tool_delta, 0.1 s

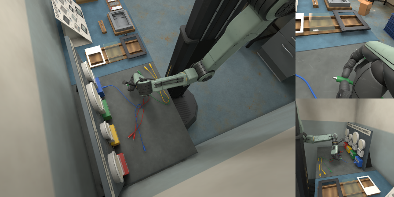R -57 880 444, -44 90 -3, 23 14 96, 0, tips 23 42 128, 27 66 131, 8 54 76, -14 51 68. Base. Camera 946, 6 92 38, 100 -7 0

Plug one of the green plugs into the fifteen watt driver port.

R501444513518496482500t502517491i501483490m500500500r500500500 B500500500
